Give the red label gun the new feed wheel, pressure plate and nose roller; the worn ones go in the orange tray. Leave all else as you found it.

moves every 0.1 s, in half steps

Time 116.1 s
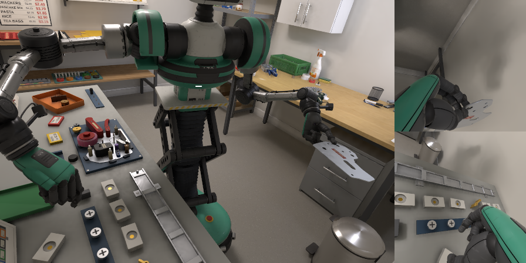C531 R437609350495600493600504493027t515518625i515576625m507544574r490540566l478539560e392544434 L626602423519491402514402512000t516458624i525447625m507447625r490457556l478458551e575607538

R406502558490560502500e469388596
R405502552490560502500e484410587
R404504542490560502500e497424570
R402506529491556505500e502444553
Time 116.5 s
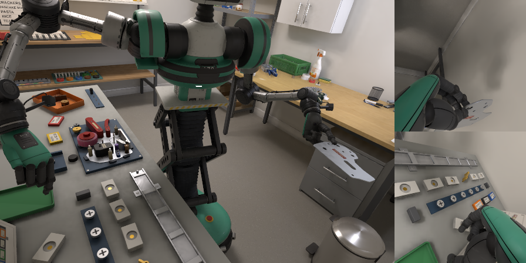C531 R416610362488599489585504448027t515518625i515576625m507544574r490540566l478539560e389524452 L627602423519491402515402512000t516458624i525447625m507447625r490457556l478458551e575607538

R399506514491550503500e502468537
R393508497494538501500
R387512482496526499500 Lt506457472i493520489
R390512467496520499500
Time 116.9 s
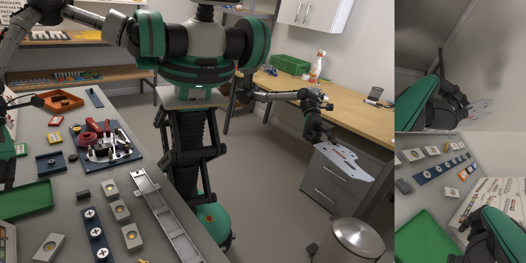C531 R398612363484598489568503427027t515518625i515576625m507544574r490540566l478539560e388522457 L627602423519491402515402512000t516458624i525447625m507447625r490457556l478458551e575607538

R391512457496518499500
R397514447498518500500
R406512441498516500500
R433512435498512500500
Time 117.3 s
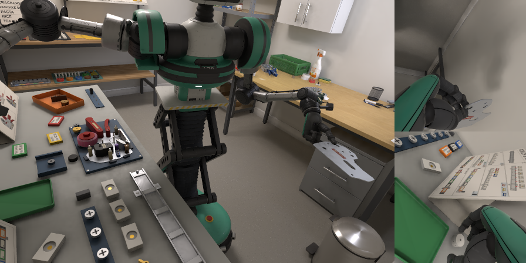C531 R374615352485598490557500418027t515518625i515576625m507544574r490540566l478539560e388533449 L626602423519491402515402512000t516458624i524447625m507447625r490457556l478458551e575607538

R460510431498508500500
R486510433
R501508439498502502500
R508506463
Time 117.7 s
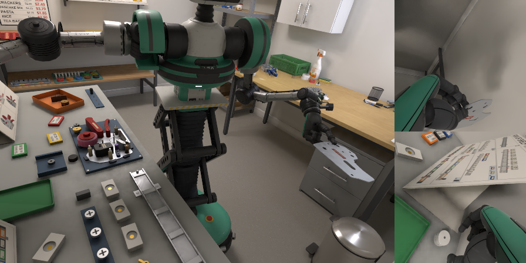C531 R368617340485598490554499416027t515518625i515576625m507544574r490540566l478539560e391544436 L626602423519491402515402512000t516458624i524447625m507447625r490457556l478458551e575607538

hold
hold
hold
R506522501
